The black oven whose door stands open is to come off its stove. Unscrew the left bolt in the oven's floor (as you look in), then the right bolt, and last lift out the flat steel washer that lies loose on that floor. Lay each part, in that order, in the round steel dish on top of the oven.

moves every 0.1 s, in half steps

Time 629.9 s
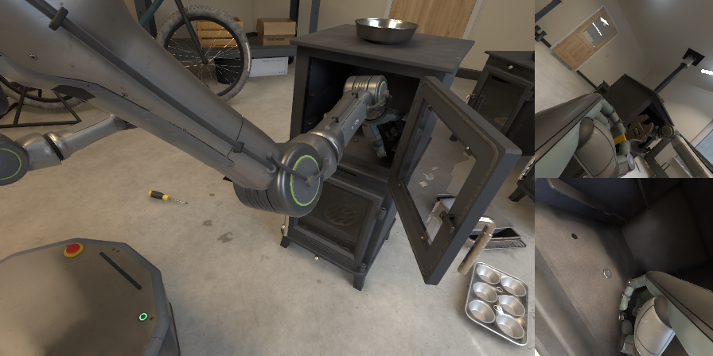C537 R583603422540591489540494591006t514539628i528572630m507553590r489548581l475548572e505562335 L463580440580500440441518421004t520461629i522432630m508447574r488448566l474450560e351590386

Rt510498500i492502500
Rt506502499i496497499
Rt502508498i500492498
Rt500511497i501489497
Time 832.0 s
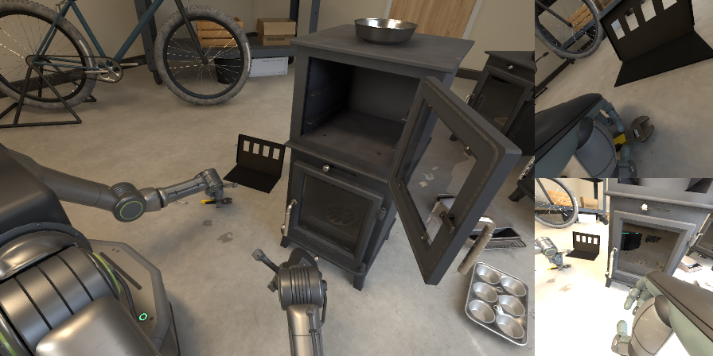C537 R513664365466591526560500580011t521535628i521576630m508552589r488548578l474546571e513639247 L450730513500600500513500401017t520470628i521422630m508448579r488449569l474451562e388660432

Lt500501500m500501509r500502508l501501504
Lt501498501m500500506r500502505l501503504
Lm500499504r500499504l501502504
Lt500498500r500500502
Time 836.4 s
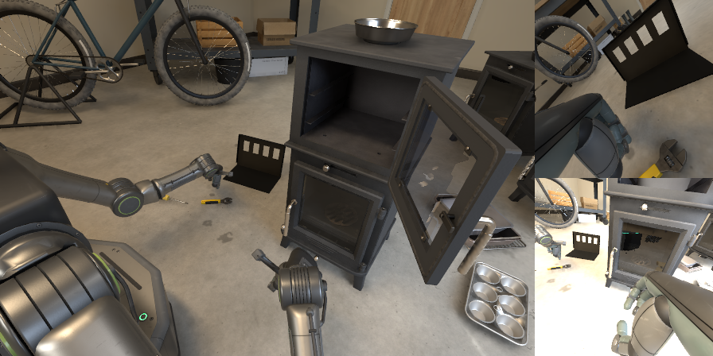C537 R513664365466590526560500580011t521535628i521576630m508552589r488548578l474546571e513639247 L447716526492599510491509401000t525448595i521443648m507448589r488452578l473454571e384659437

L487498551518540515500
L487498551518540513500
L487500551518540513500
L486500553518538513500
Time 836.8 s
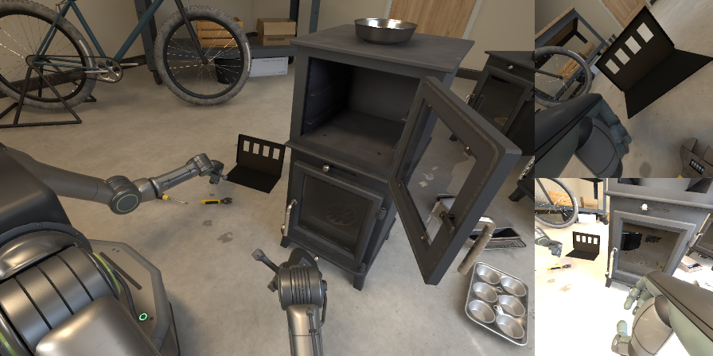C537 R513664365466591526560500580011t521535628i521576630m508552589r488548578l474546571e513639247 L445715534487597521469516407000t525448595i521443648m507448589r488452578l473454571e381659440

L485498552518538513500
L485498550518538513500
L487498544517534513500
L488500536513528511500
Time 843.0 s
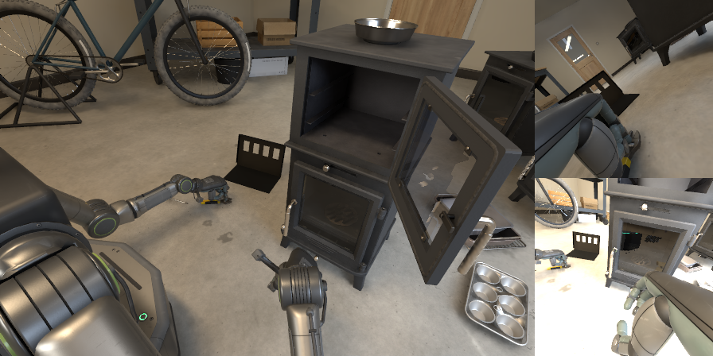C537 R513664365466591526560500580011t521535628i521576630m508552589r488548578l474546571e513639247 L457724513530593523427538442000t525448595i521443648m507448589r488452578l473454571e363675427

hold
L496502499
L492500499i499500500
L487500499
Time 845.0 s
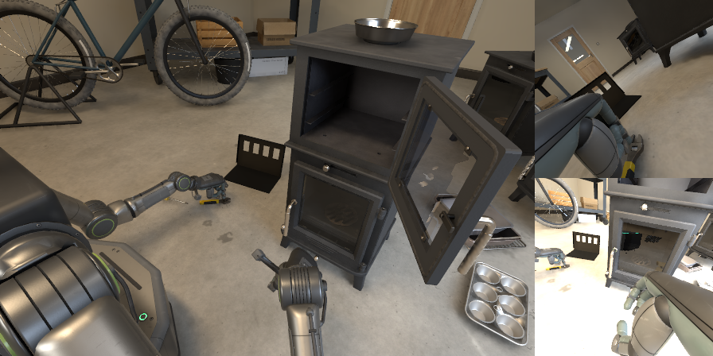C537 R513664365466590526560500580011t521535628i521576630m508552589r488548578l474546571e513639247 L456721513530593523427538442000t525448596i521446647m507448589r488452578l473454571e361676427

L497518501i500498501
L497514501
L500510500
L500506500i499498501
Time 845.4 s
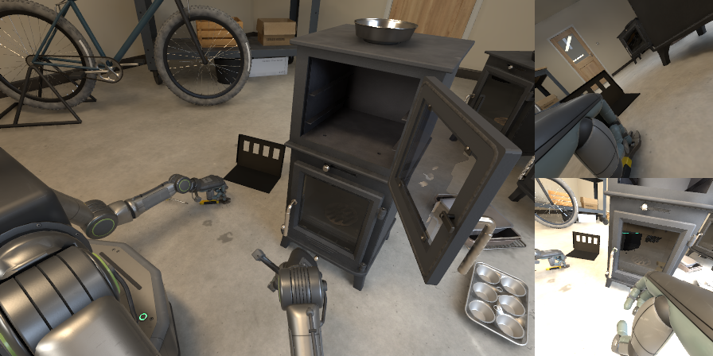C537 R513664365466591526560500580011t521535628i521576630m508552589r488548578l474546571e513639247 L456724513530593523427538442000t525448596i521444648m507448589r488452578l473454571e362676427

L500504500
L498502499
L494500500i500501500
L490500498
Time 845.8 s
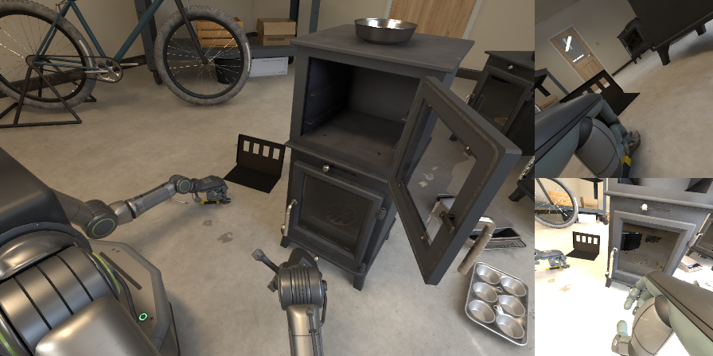C537 R513664365466591526560500580011t521535628i521576630m508552589r488548578l474546571e513639247 L456724513530593523427538442000t525448595i520443648m507448589r488452578l473454571e362676427

L487500499i500501500
L490500498
L492498499i500499500
L496492499
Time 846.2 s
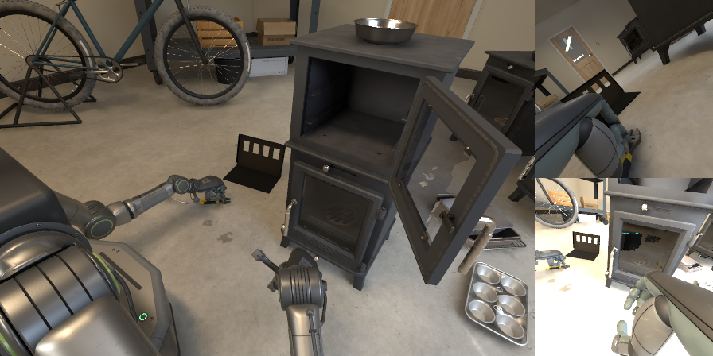C537 R513664365466590526560500580011t521535628i521576630m508552589r488548578l474546571e513639247 L454724513530593523427538442000t525448595i520443648m507448589r488452578l473454571e360677426

L498486499i500502500
L502478501i500501500
L506476500
L508478501
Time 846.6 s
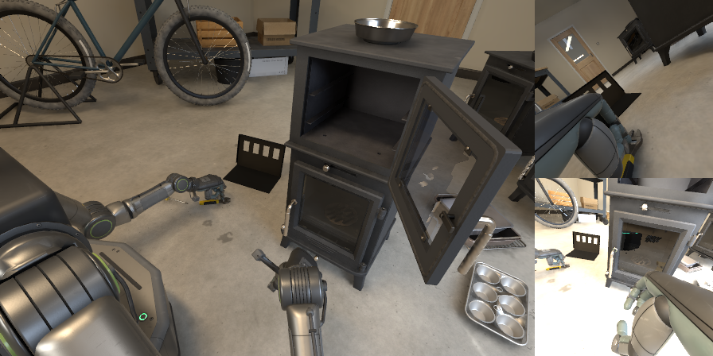C537 R513664365466590526560500580011t521535628i521576630m508552589r488548578l474546571e513639247 L454722513530593523427538442000t525448595i521444648m507448589r488452578l473454571e360677426

hold
L504490501
hold
hold
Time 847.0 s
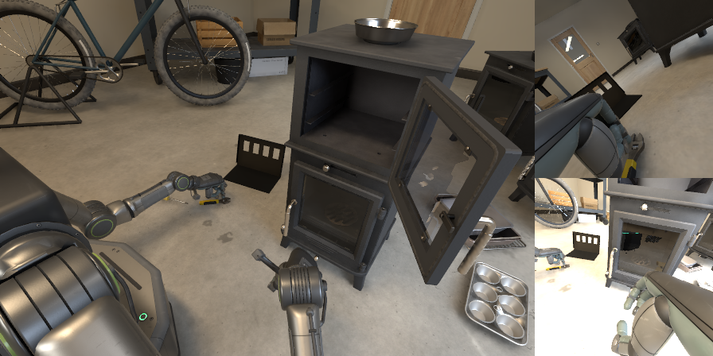C537 R513664365466590526560500580011t521535628i521576630m508552589r488548578l474546571e513639247 L455720513530593523427538442000t525448595i521444648m507448589r488452578l473454571e360676427

hold
L502508501
L504518501
L504522501
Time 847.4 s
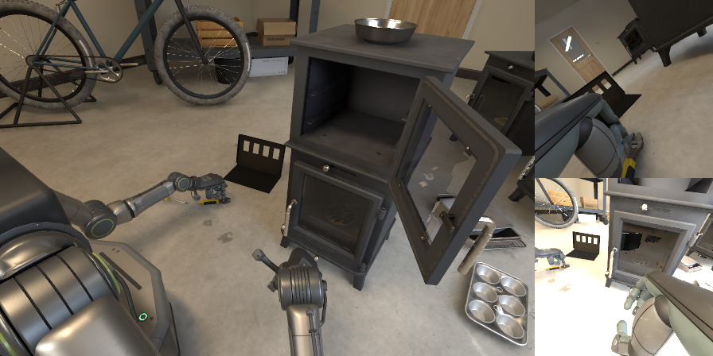C537 R513664365466591526560500580011t521535628i521576630m508552589r488548578l474546571e513639247 L455722513530593523427538442000t525448595i521444648m507448589r488452578l473454571e361676427

L504518501
L502512501
L500508500
hold
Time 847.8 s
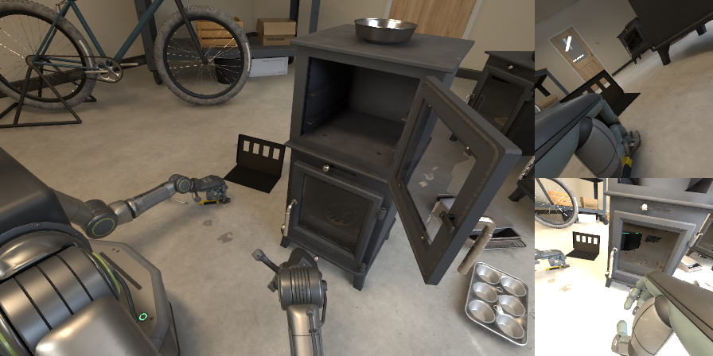C537 R513664365466591526560500580011t521535628i521576630m508552589r488548578l474546571e513639247 L455724513530593523427538442000t525448595i521444648m507448589r488452578l473454571e361676427

Li500499500
L496502500
L492500499
L488500498
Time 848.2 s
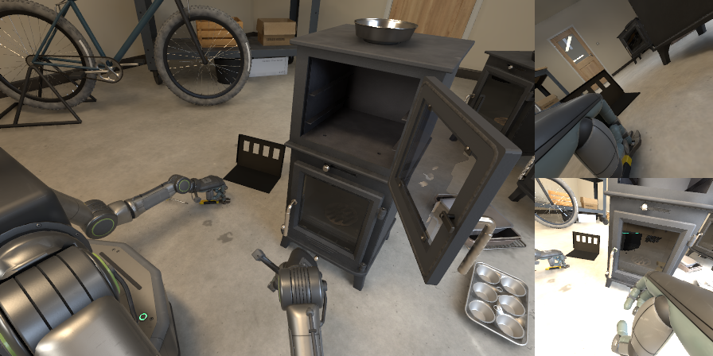C537 R513664365466590526560500580011t521535628i521576630m508552589r488548578l474546571e513639247 L455724513530593523427538442000t525448596i521445648m507448589r488452578l473454571e361676427

L488500498i499497501
L490500498
L494496500i499496501
L498490499
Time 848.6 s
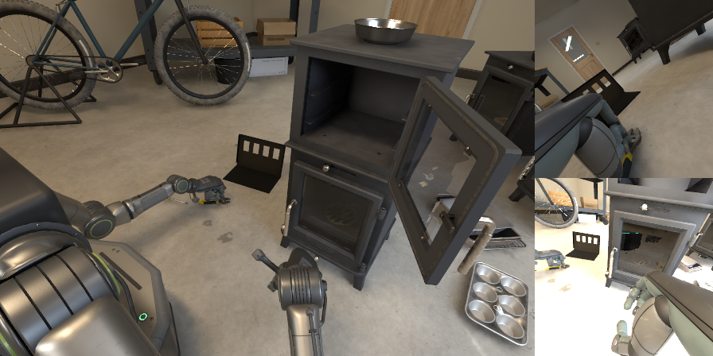C537 R513664365466590526560500580011t521535628i521576630m508552589r488548578l474546571e513639247 L453724513530593523427538442000t525448596i521443648m507448589r488452578l473454571e360677427

L502482501
L504476500i499496501
L508474501i499497501
Li500498501
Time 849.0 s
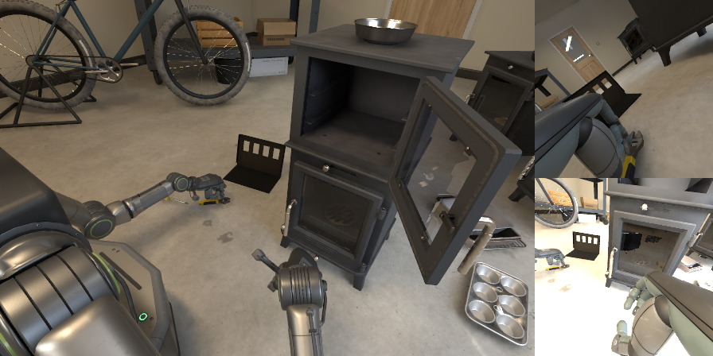C537 R513664365466590526560500580011t521535628i521576630m508552589r488548578l474546571e513639247 L454721513530593523427538442000t525448596i520443648m507448589r488452578l473454571e360677427

Li500499500
hold
L500496500
Li500501500
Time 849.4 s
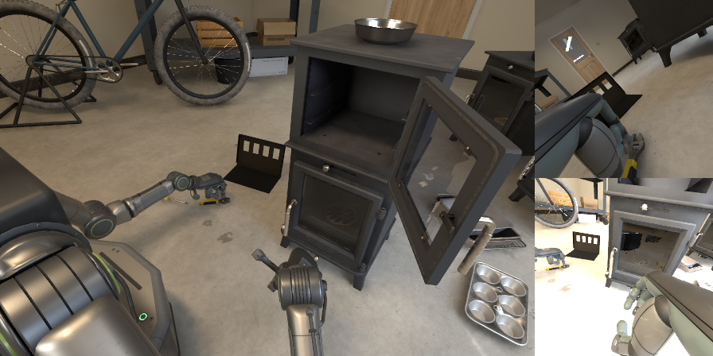C537 R513664365466590526560500580011t521535628i521576630m508552589r488548578l474546571e513639247 L454720513530593523427538442000t525448595i521443648m507448589r488452578l473454571e360676427

Li500502500
L500504500i500501500
L504512501501500503500i500499500
L504518500
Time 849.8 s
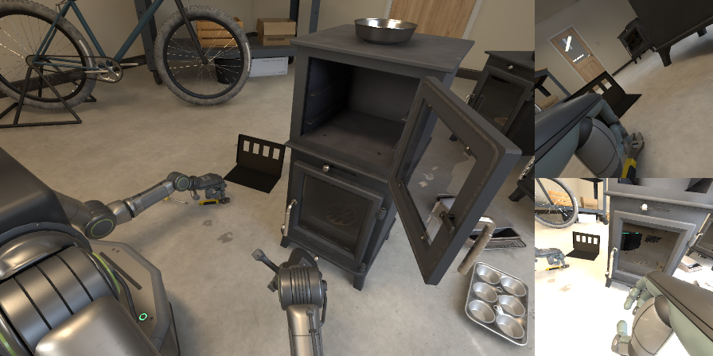C537 R513664365466591526560500580011t521535628i521576630m508552589r488548578l474546571e513639247 L455721513529593523427537442000t525448595i521445648m507448589r488452578l473454571e360676427

L504516500
L502514501i500498501
L500510500
L500506500
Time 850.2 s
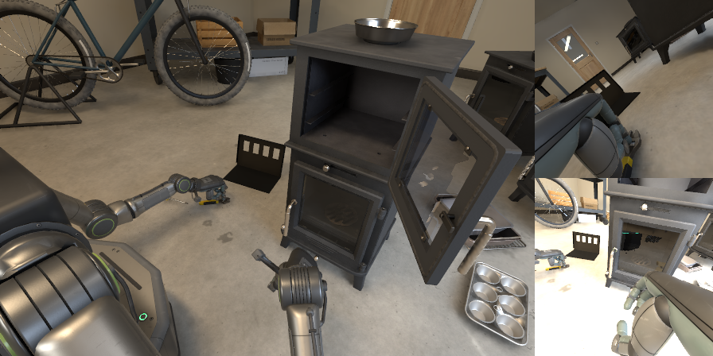C537 R513664365466591526560500580011t521535628i521576630m508552589r488548578l474546571e513639247 L455724513529593524427537443000t525448596i521444648m507448589r488452578l473454571e361676427

hold
L498502499i499499500
L494500498i499499500
L492500499i499498501
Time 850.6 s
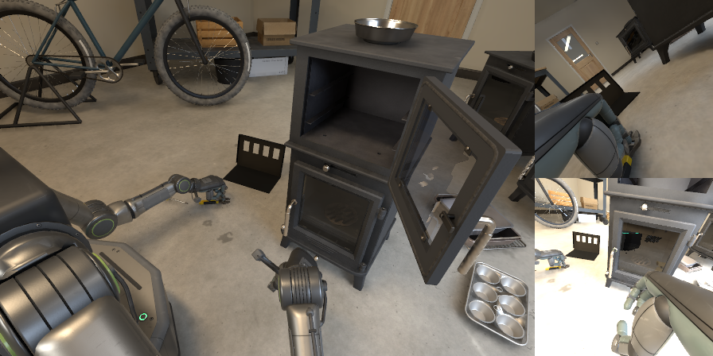C537 R513664365466590526560500580011t521535628i521576630m508552589r488548578l474546571e513639247 L455724513529593524427537443000t525448596i521445648m507448589r488452578l473454571e361676427

L488500498
L490498498
L492498499
L496494500
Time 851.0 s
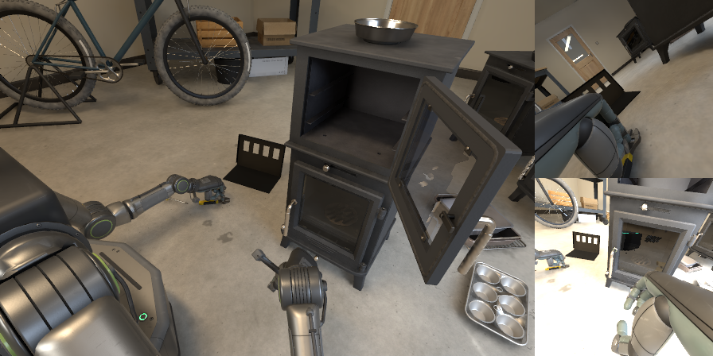C537 R513664365466590526560500580011t521535628i521576630m508552589r488548578l474546571e513639247 L453724513529593524427537443000t525448595i520441649m507448589r488452578l473454571e360677426

L497486501i500501500
L502480501i500501500
L506474500
L508476501i500501500
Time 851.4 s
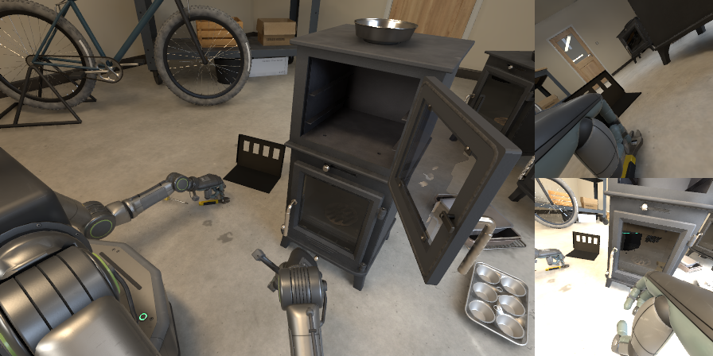C537 R513664365466590526560500580011t521535628i521576630m508552589r488548578l474546571e513639247 L453721513529593524427537443000t525448595i520442648m507448589r488452578l473454571e360677426

hold
hold
hold
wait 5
L504508501499500497500
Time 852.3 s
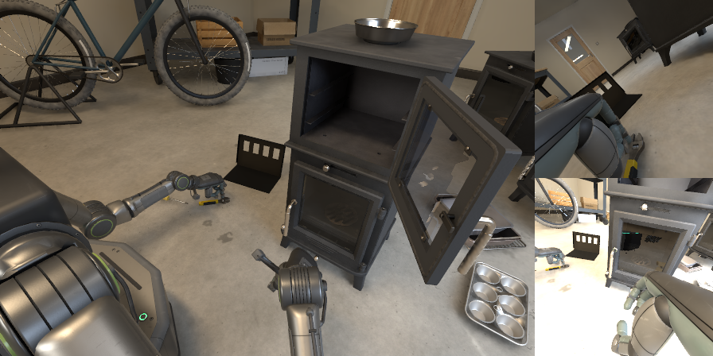C537 R513664365466590526560500580011t521535628i521576630m508552589r488548578l474546571e513639247 L454720513529593524427537443000t525448595i521444648m507448589r488452578l473454571e360677427

L505516504
L503520503
L501516503
L500512500
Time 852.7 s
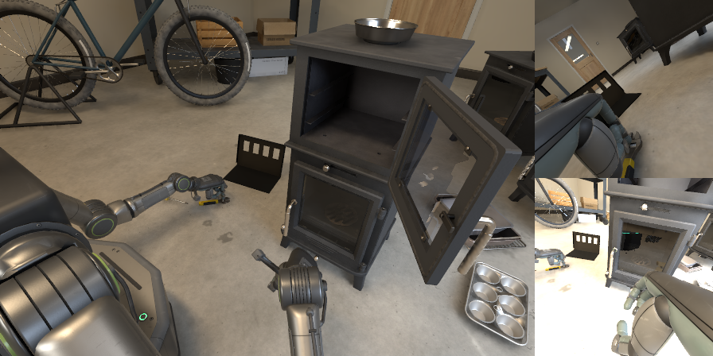C537 R513664365466591526560500580011t521535628i521576630m508552589r488548578l474546571e513639247 L455723514529593523427537442000t525448595i521444648m507448589r488452578l473454571e361676427

L500508500
hold
L500502500
L496502499
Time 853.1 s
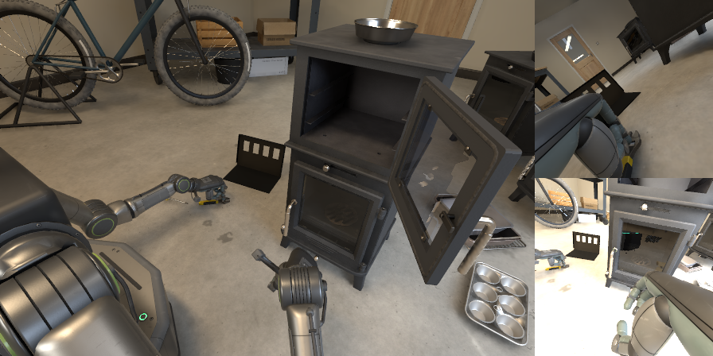C537 R513664365466591526560500580011t521535628i521576630m508552589r488548578l474546571e513639247 L455724514530593523427538442000t525448595i521444648m507448589r488452578l473454571e361676427

L493500497
L491500496i500498501
L488500498
L490498498
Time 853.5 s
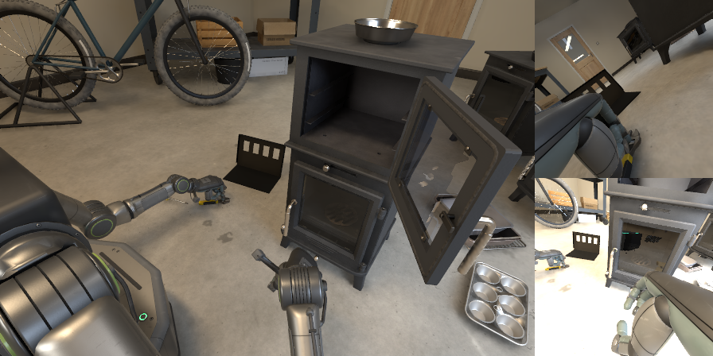C537 R513664365466590526560500580011t521535628i521576630m508552589r488548578l474546571e513639247 L454724513530593523427538442000t525448595i521442649m507448589r488452578l473454571e360677427

L492496499
L498490499
L502482501i500501500
L504478500
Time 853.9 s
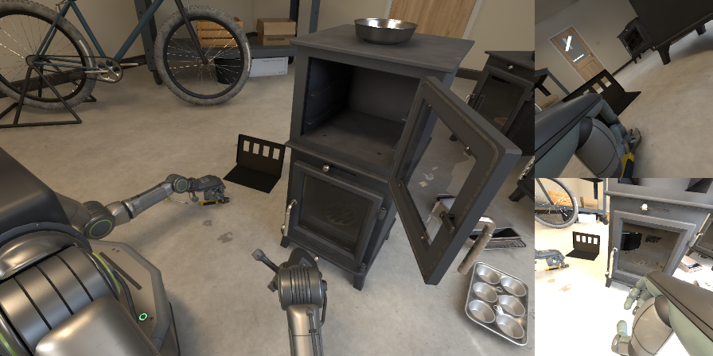C537 R513664365466590526560500580011t521535628i521576630m508552589r488548578l474546571e513639247 L453723513529593523427537442000t525448595i521442649m507448589r488452578l473454571e359677427

L508474501
hold
L504488501
hold
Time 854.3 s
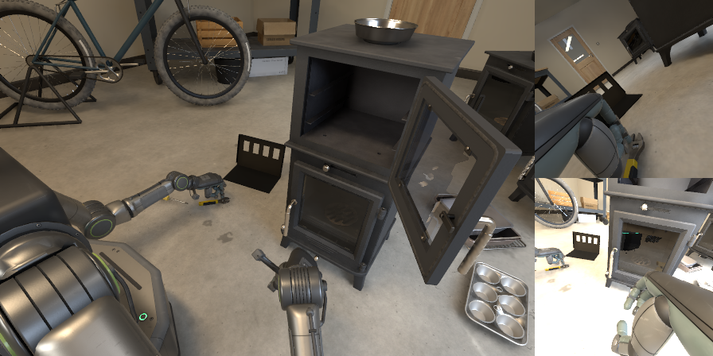C537 R513664365466590526560500580011t521535628i521576630m508552589r488548578l474546571e513639247 L454720513529593523427537442000t525448595i521444648m507448589r488452578l473454571e360677427

hold
L504506501
L506514502
L506520502
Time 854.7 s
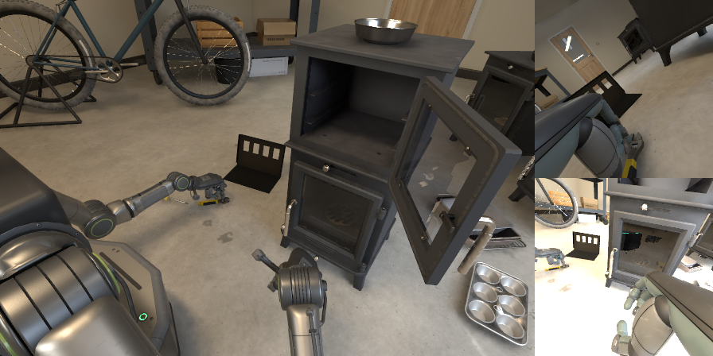C537 R513664365466591526560500580011t521535628i521576630m508552589r488548578l474546571e513639247 L454722514529593523427537442000t525448595i521444648m507448589r488452578l473454571e360676427

L504516501
L502512501
L500508500
L500504500
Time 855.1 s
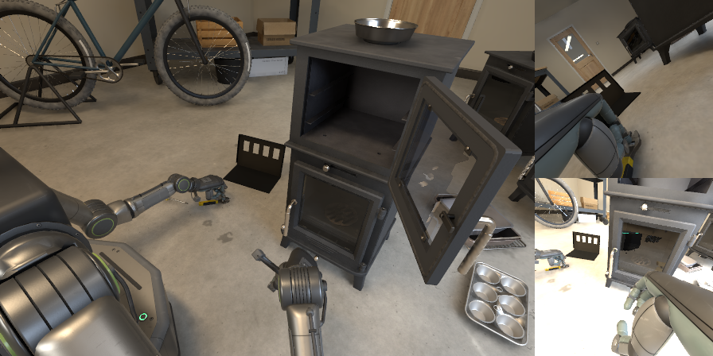C537 R513664365466591526560500580011t521535628i521576630m508552589r488548578l474546571e513639247 L455724514529593523427537442000t525448595i521444648m507448589r488452578l473454571e361676427

hold
L496500499
L493500497
L490500498
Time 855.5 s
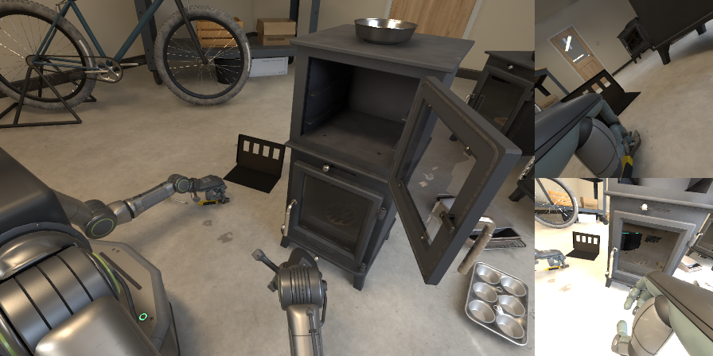C537 R513664365466590526560500580011t521535628i521576630m508552589r488548578l474546571e513639247 L454724514530593523427538442000t525448595i521443648m507448589r488452578l473454571e361676427

L488500498i499499500
hold
L494496498
L498488499i499497501
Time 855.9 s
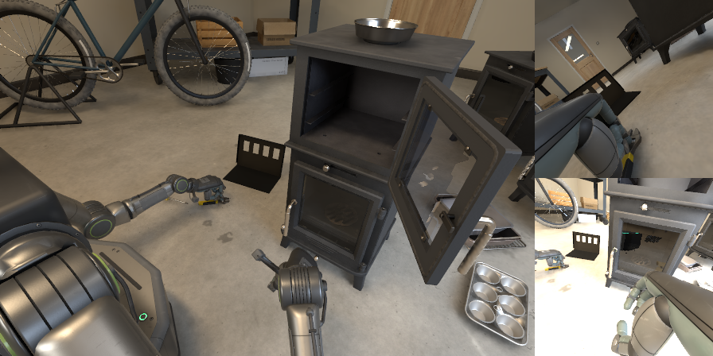C537 R513664365466590526560500580011t521535628i521576630m508552589r488548578l474546571e513639247 L453724513530593523427538442000t525448596i521445648m507448589r488452578l473454571e359677427

L500482500
L504478501
L506476502i500499500
L506480502i500501500
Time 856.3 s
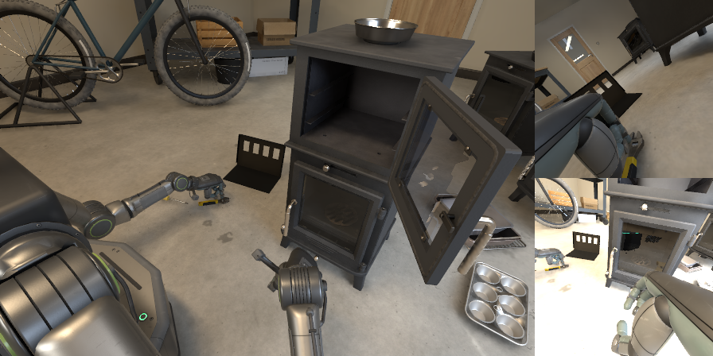C537 R513664365466590526560500580011t521535628i521576630m508552589r488548578l474546571e513639247 L453721514530593523427538442000t525448595i521444648m507448589r488452578l473454571e359677427

hold
hold
hold
L504506500
L507516498
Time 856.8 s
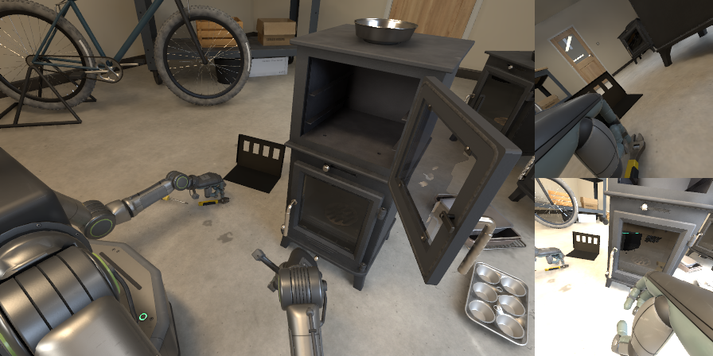C537 R513664365466590526560500580011t521535628i521576630m508552589r488548578l474546571e513639247 L454720514529593523427537442000t525448595i520443648m507448589r488452578l473454571e360677427

L507520498
L504518500
L502512501
L500510500
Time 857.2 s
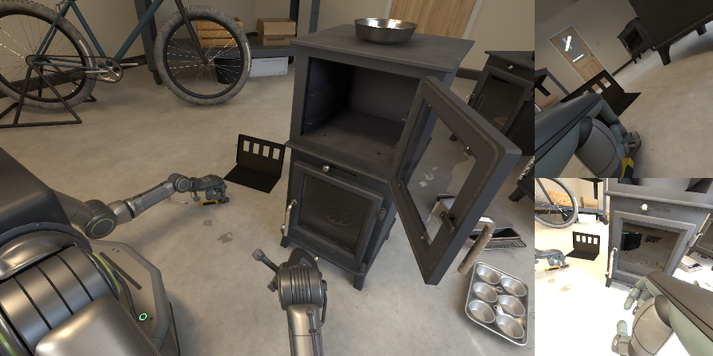C537 R513664365466591526560500580011t521535628i521576630m508552589r488548578l474546571e513639247 L455723514529593523427537442000t525448595i520443648m507448589r488452578l473454571e361676427

hold
L498502499
L496500499i500501500
L492500499
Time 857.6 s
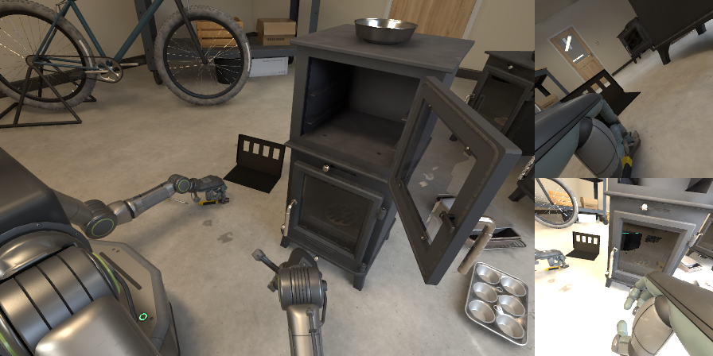C537 R513664365466591526560500580011t521535628i521576630m508552589r488548578l474546571e513639247 L454724513530593523427538442000t525448595i520443648m507448589r488452578l473454571e361676427

L490498498i500501500
L488498498
L491498496
L493496497
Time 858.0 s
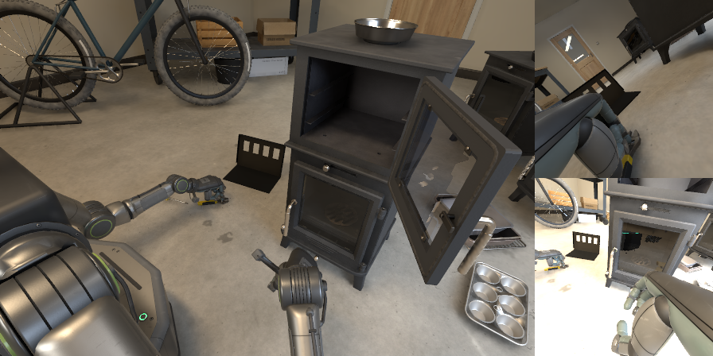C537 R513664365466590526560500580011t521535628i521576630m508552589r488548578l474546571e513639247 L453724513530593523427538442000t525448595i520443648m507448589r488452578l473454571e359677427

L496490499
L500484500
L504478501
L507474503
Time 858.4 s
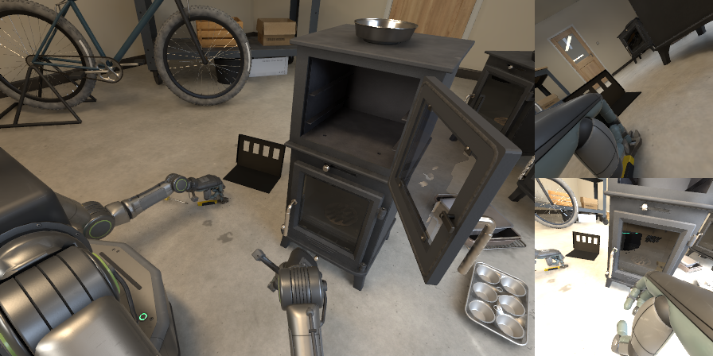C537 R513664365466590526560500580011t521535628i521576630m508552589r488548578l474546571e513639247 L453722513529593523427537442000t525448595i521443648m507448589r488452578l473454571e359677426

hold
L504488501
hold
hold
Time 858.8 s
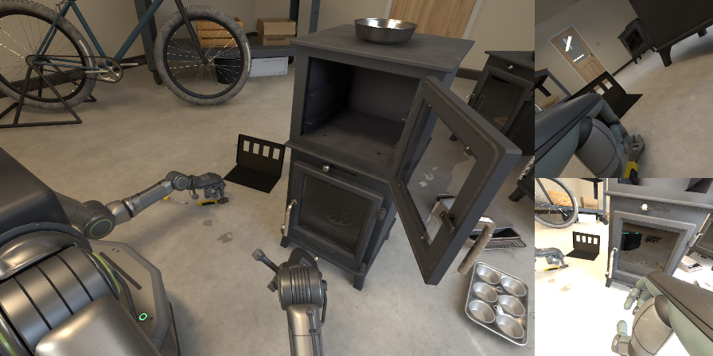C537 R513664365466590526560500580011t521535628i521576630m508552589r488548578l474546571e513639247 L453720513529593523427537442000t525448595i521443648m507448589r488452578l473454571e359677427

L500506500
L500516500
L500520500
L502518501
